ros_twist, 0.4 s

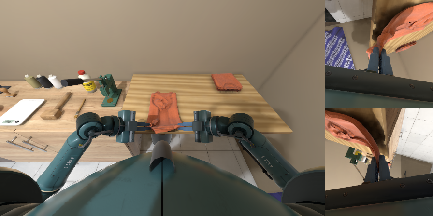R 351 -80 880, 36 71 -61, -86 1 -51, 5. L 351 64 881, 36 -70 -62, 86 0 50, 4. Base. Head 0 49. Camera 107 0 1279, 66 0 -75, 0 -100 0

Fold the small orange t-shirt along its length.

right_twist: {linear: {x: -0.004, y: -0.001, z: 0.072}, angular: {x: 0.00, y: 0.39, z: -0.01}}
right_gripper: {position: 0.003}
left_twist: {linear: {x: -0.006, y: 0.000, z: 0.075}, angular: {x: 0.00, y: 0.38, z: 0.01}}
left_gripper: {position: 0.000}
cmd_vel: {linear: {x: 0.000, y: 0.000}, angular: {z: 0.000}}
head: {pan: 0.00, tilt: 0.00}
